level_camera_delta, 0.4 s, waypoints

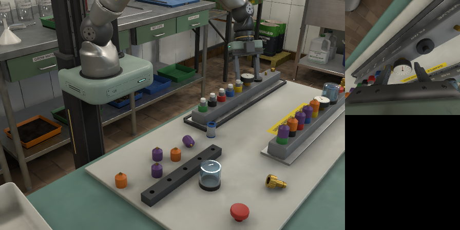R 260 451 1105, 9 91 -41, 98 0 21, 60. Camera 542, 0 48 88, 100 0 0

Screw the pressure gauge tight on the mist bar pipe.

R500483500501499500500
